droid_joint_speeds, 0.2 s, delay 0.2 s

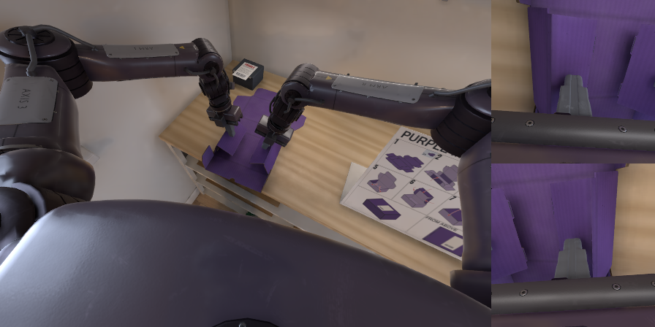R joints 91 12 -106 85 -63 4 -8, 490 43 80, 3 20 -98, -15 -97 -21, 0. L joints 92 42 -108 90 -66 11 -50, 511 180 80, -3 -20 -98, -15 -97 21, 0. Torso joints 735. Base. Camera 119 19 627, 45 12 -88, 26 -97 0

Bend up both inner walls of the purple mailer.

[0.24, 0.16, 0.09, 0.22, -0.31, 0.15, 0.06, 1.00, 0.32, 0.10, -0.06, 0.09, -0.27, 0.07, -0.03, 0.99, 0.026, 0.000, 0.000, 0.00]
